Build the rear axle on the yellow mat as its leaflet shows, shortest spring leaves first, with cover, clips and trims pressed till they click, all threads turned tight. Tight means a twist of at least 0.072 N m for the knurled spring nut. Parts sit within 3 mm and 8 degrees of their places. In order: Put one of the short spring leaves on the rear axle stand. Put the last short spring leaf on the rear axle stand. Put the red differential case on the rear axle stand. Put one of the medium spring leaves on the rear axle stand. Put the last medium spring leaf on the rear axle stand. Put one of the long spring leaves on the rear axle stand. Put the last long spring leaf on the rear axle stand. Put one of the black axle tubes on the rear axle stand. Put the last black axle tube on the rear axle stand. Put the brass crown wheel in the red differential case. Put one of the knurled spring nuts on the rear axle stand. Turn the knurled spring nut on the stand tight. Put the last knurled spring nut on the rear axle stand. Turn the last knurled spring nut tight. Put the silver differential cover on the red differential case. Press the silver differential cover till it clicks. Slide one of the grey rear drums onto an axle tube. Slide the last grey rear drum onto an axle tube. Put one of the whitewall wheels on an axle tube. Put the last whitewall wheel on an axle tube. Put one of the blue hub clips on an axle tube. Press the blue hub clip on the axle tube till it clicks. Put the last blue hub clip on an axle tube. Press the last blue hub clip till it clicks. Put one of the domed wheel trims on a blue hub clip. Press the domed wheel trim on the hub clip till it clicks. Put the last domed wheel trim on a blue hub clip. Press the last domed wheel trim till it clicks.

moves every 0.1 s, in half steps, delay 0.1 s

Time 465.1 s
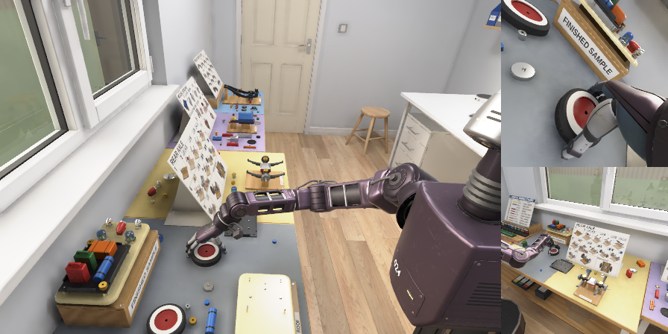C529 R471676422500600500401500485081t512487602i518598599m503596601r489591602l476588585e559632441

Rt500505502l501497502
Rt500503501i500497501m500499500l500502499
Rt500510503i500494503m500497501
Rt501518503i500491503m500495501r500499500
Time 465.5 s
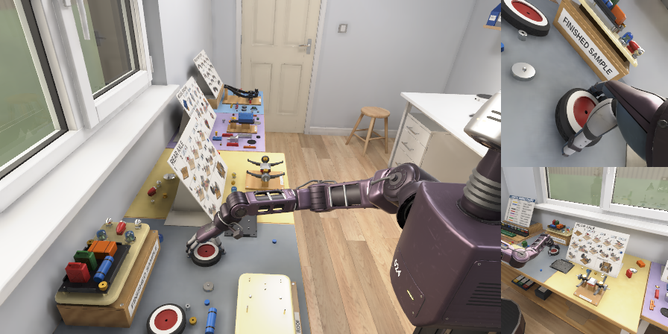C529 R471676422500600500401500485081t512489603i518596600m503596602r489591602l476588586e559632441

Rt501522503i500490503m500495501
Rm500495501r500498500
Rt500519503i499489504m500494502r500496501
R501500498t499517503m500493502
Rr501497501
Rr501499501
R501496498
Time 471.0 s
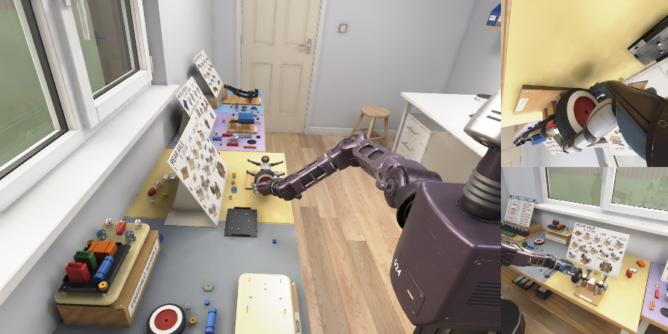C529 R521662510500501600429571499081t512492604i518595600m504594602r489590602l476589585e588601463

R499498508
R501498509
R501498509
R500498506
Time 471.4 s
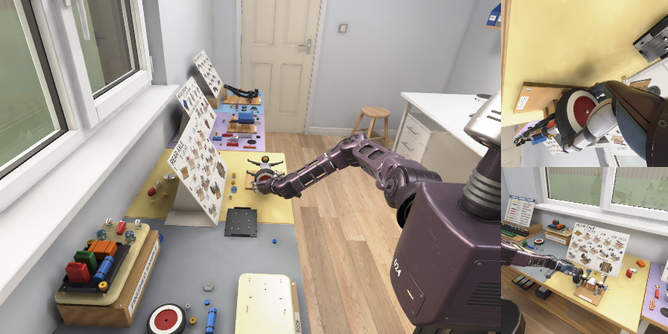C529 R521662512500501600429571499081t512492604i518595600m504594602r489590602l476589585e588601463

hold
hold
R500500500
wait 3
Rt500512503i499494503m500497501r500498501
Rt500503501i500499501m500499501r500499500
Rt500499499i500501499m500502499r500502499l500502499
Rt500497498i500503497m500504497r500504498l500503497
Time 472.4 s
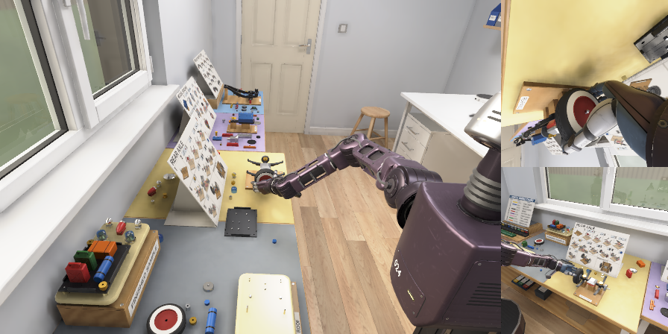C529 R521662512500501600429571499081t512490603i518596600m504595602r489590602l476589585e588601463

Rt500494497i500507495m500507495r500509495l500506495
Rt500488493i500508494r500508495l501506495
Rt500490495i500503498m500503498r500508495
Rt498494496i499499501
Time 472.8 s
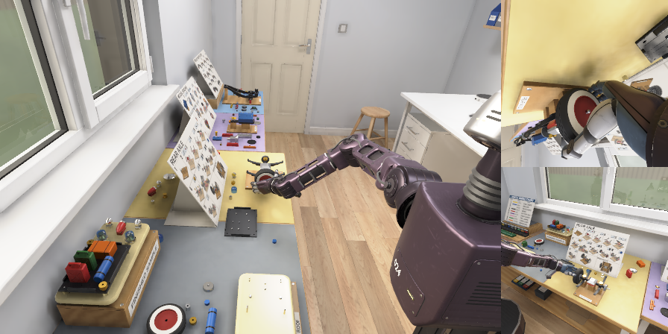C529 R521662513500501600429571499081t512481599i518603595m504601598r489598597l477593582e588601463

R500498489t500498498
R498496469t501499499l499503497
R495494450
R488486447
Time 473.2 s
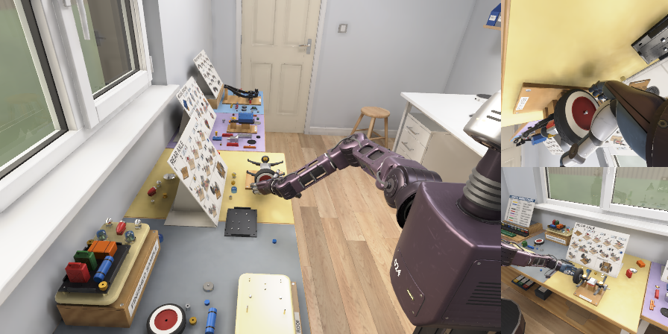C529 R521662508500501600429571499081t512478596i517601597m504601598r489602595l477594581e588601463

R483482458
R488488478
Rl499503497
hold
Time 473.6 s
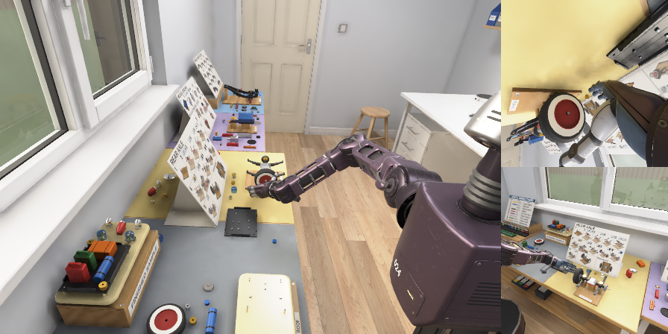C529 R518659502500501600429571499081t513477596i517601597m504601598r489602595l477595581e587601463

hold
R490492476489498511500t500497498i500502498m500503498r500503498l499505495
R479484452478496521500
R466476427468494530500t500498499
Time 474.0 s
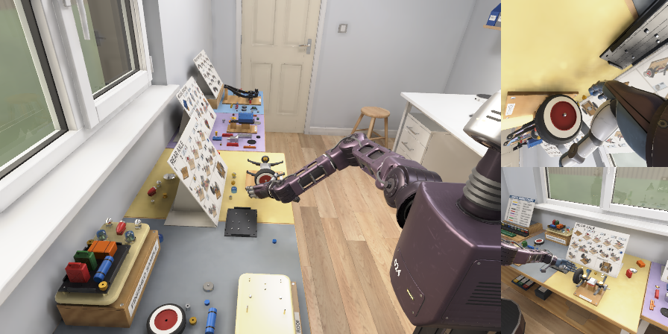C529 R516658497498509600424565493081t513475595i517602595m504604596r489604594l477597579e587599463

R454474407457492536500i500501500
R446476395450490536500l499503497
R443480392450490531500
R441484386449490528500
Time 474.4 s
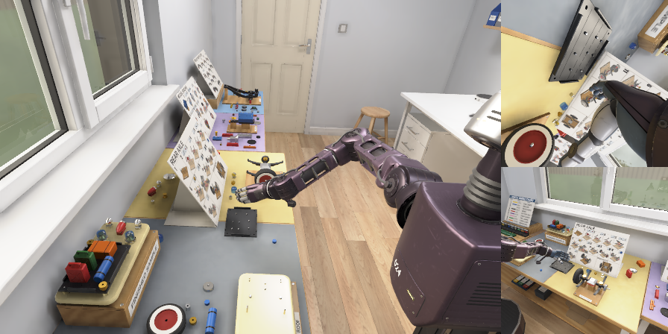C529 R505654476486539591412538470081t513475595i517604595m504604596r489605593l476599577e587597464

R443490387449490522500
R442494389450488516500
R442496389452488512500
R442500389452488506500
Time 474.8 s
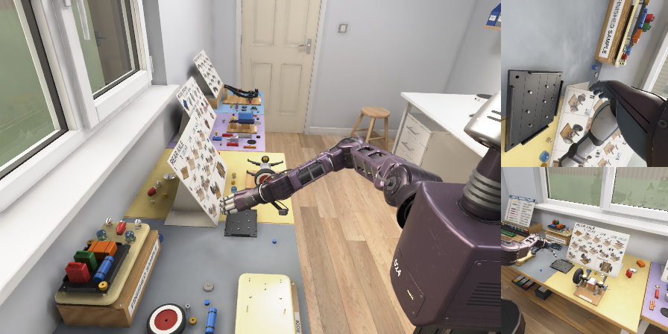C529 R493654452473566570412512455081t513475595i517603595m504604596r489605593l476599576e582606462

R444502390454488500500
R445504388456486497500
R446506386459486494500
R445508388461488490500
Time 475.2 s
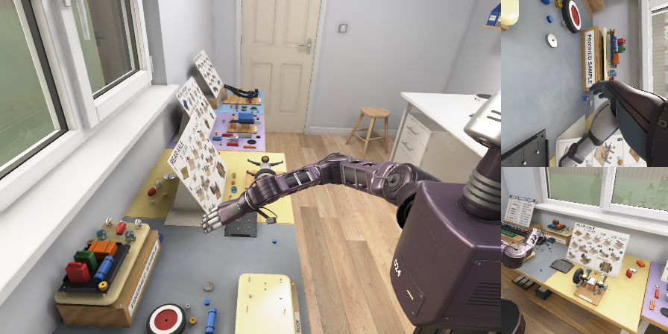C529 R481655428470585543416498445081t513475595i517603595m504604596r489605593l476599576e571618455

R443512387464490487500
R443512387468490484500
R444512385471490481500
R443512387474492480500
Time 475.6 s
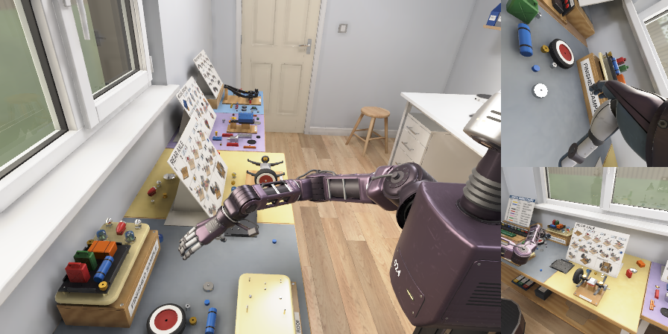C529 R469658403479596519420494440081t513475595i517603595m504604596r489605593l476599576e553627441

R443512387476494479500
R445512394481496479500
R451512406485498479500
R462510425489500485500
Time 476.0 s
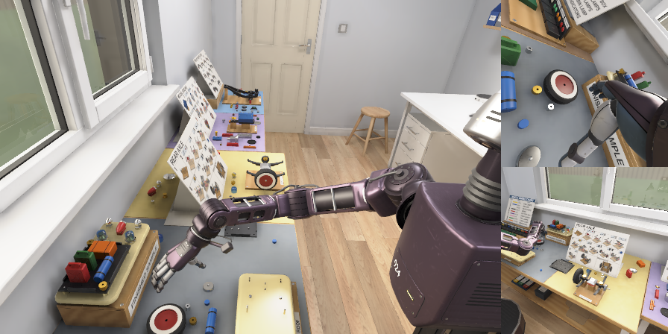C529 R457661380495600503421498438081t513475595i517603595m504604596r489605593l476599576e536627423

R474504448493500491500
R487502473
hold
R503500499500500500500
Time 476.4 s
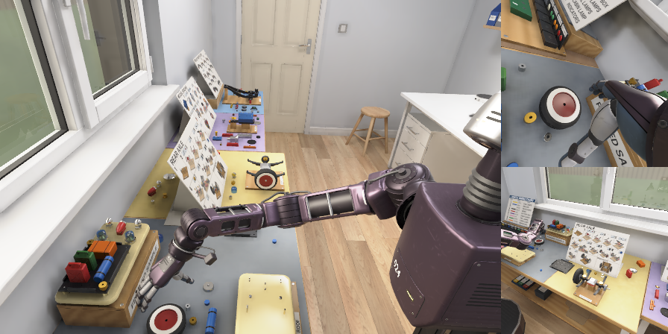C529 R454662373499600500421499438081t513475595i517603595m504604596r489605593l476599576e531626416

R503498499
hold
R502500496
R503510484
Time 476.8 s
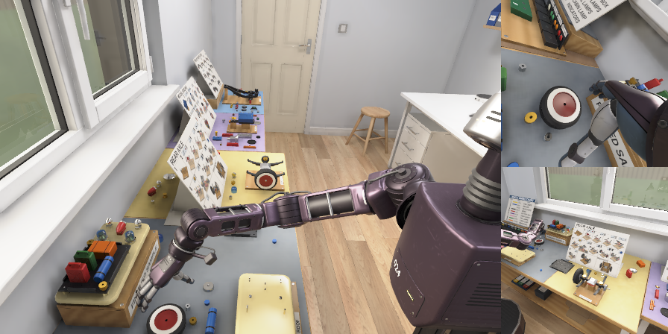C529 R454662373500600500422500438081t513475595i517603595m504604596r489605593l476599576e531626416

R505522472
R507532464
R507536464
R505534474
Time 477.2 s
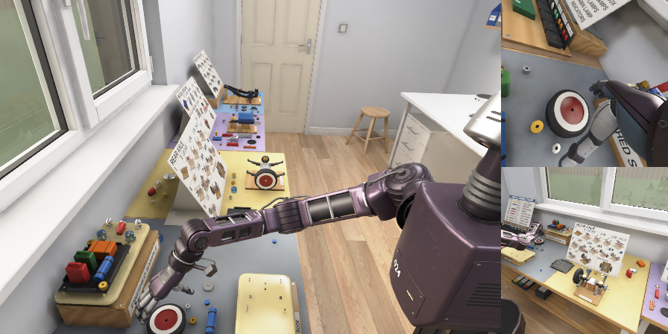C529 R454669367500600500422500438081t513475595i517603595m504604596r489605593l476599576e531629411

R504532484
R503530493
R501526498
R501516498
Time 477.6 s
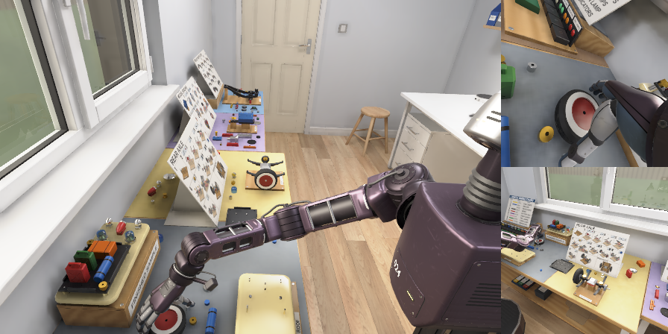C529 R455675365500600500421500438081t513475595i517603595m504604596r489605593l476599576e532631409

hold
hold
Rt500503503i500495504m500496504r500494504l500495505
R503498499t500505504
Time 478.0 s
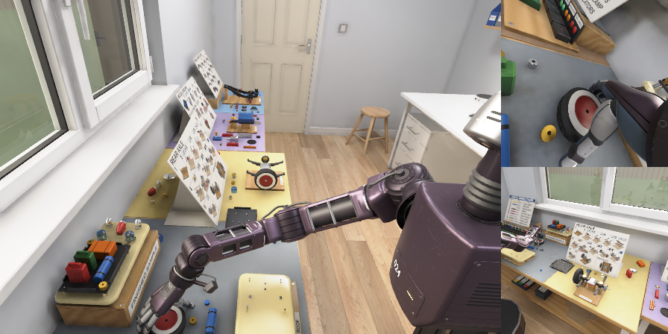C529 R455676365500600500421500438081t513475595i517603596m504604596r489604594l476598577e532632409

Rt500505503i500494504m500495504r500494504
Ri500492504m500494503r500494503l500496503
Ri500497501m500494503r500494503l501491506
Rt500502500m500494503r500495503
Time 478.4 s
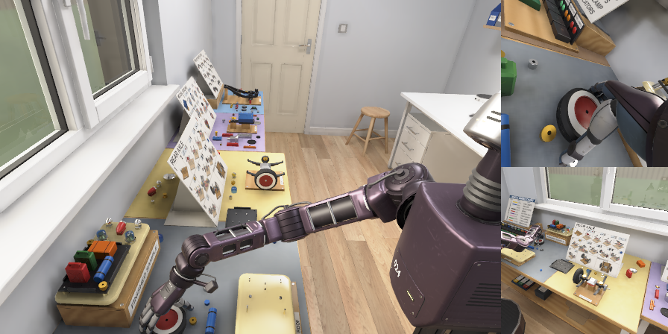C529 R455676365500600500421500438081t513480598i517596600m504597601r489595599l476590584e532632409

Rt500503502m500495503r500496503l500495503
Rt500504502i500501500m499495503r500496502l500496502
Ri500501500m499500500r500494501l500495502
Rt499504502m500501499r500494501l500495502
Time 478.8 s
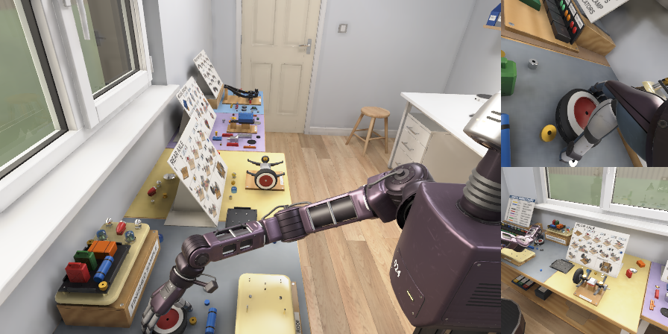C529 R455676365500600500421500438081t513484600i518598600m503593604r489590602l477581589e532632409

Rt499505503r500494500l500495502
Rr500499500l499500500
Ri500498501m500499500r500503500l499506497
Rt500509502i500494502m500497501l499511495
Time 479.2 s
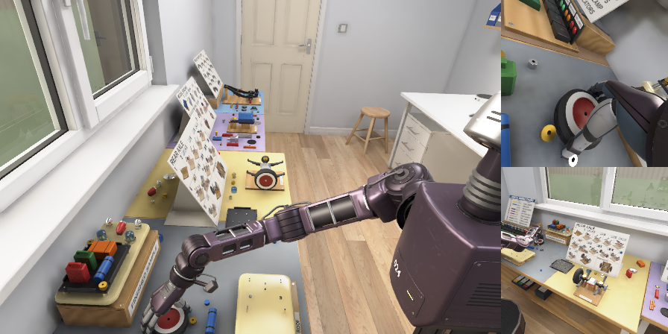C529 R455676365500600500421500438081t513486602i518597600m504594603r489588602l477578591e532632409

Rt500517503i500490503m500495501l500510495
Rt500522503i500489503m500494501r501498501
Ri500491503m500493501
Rt499522504i500484506m500487503r500496501
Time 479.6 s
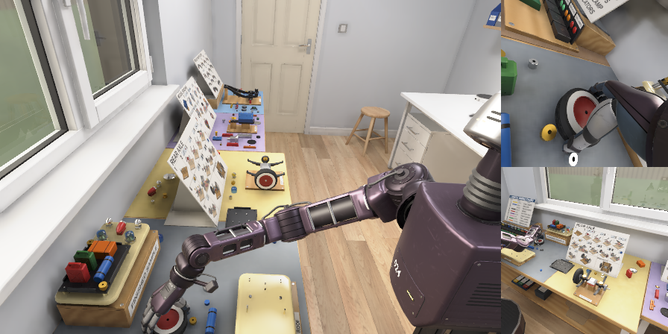C529 R455676365500600500421500438081t513492603i518594600m504593603r489589602l477587586e532632409

Rr500497501l500501499
hold
Ri499485505m500489502r501499500l500501499
hold
R503496499
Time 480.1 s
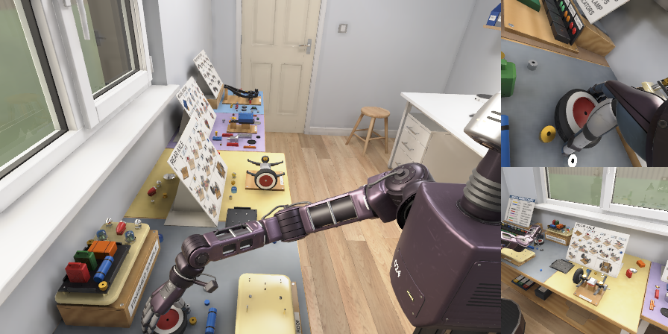C529 R455676365499600500421499438081t513489603i518594602m503592605r489589602l477588585e532632409

R503490499
R501482498
R501476498
R501470498e492484510
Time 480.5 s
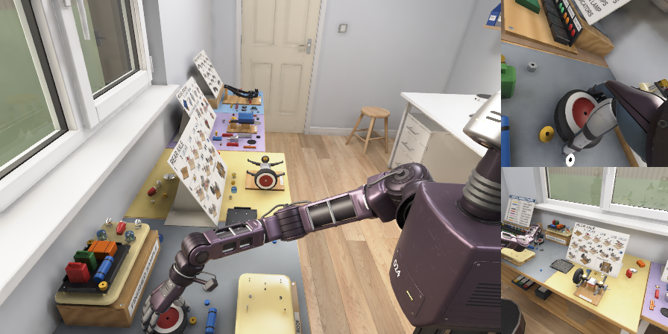C529 R455673365500600500421500438081t513489603i518594602m503592605r489589602l477588585e532631409

R501466498t501525504i498486504m501491501r500498501l500501499
R501462498
R501464498
R501476498
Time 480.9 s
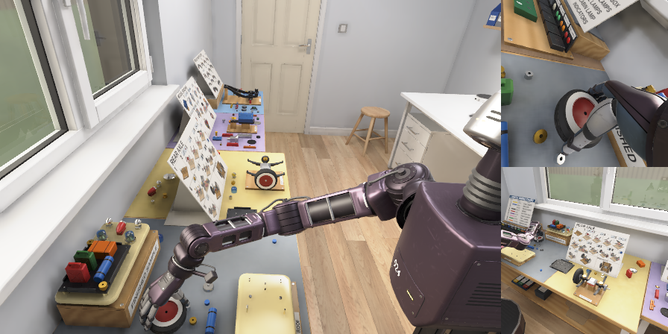C529 R455666365499600500421500438081t514489603i518594602m503592605r489588603l476589584e531628411

hold
hold
hold
R515488521495498507500
R529476549487498516500
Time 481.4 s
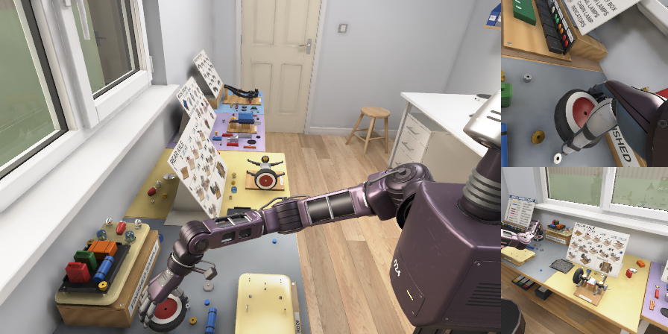C529 R455665365499600499422499438081t514490603i518594602m503592605r489588603l476589584e532628414

R545466579477500523500
R552458598469500528500t499525504m502490501
R558454609462500528500
R560456610459500524500
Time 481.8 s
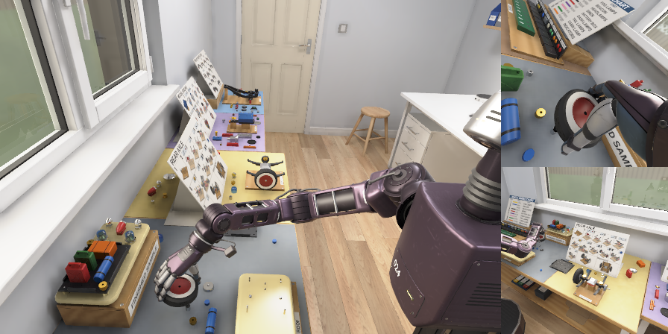C529 R464657382481596481424474440081t514489603i518594602m503592605r489588603l476589584e551632435

R561456612455504520500
R562456615450512516500
R561458612442518508500
R560460605437522500500
